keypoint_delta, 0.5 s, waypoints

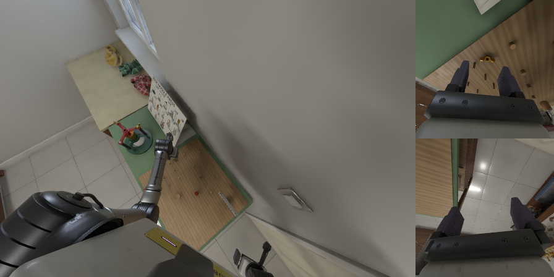R 172 758 -269, 0 100 0, 89 0 -46, 94. L -230 862 235, 0 100 -1, 99 0 -12, 58. Base. Head 27 68. Camera 961, 0 93 37, 100 0 0

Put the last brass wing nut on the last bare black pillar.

R500500500499500501499500501 L510532492500499506499499496 B500500500
